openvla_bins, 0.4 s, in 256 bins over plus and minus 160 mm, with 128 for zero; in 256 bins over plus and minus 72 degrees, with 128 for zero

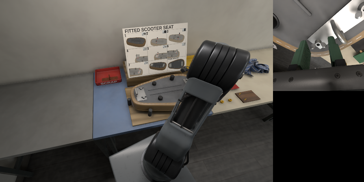R 343 -18 706, 0 65 76, 37 -71 60, 38. Base. Camera 647, 0 -64 -77

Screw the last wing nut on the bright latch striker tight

128 128 128 129 73 63 0 128 128 128
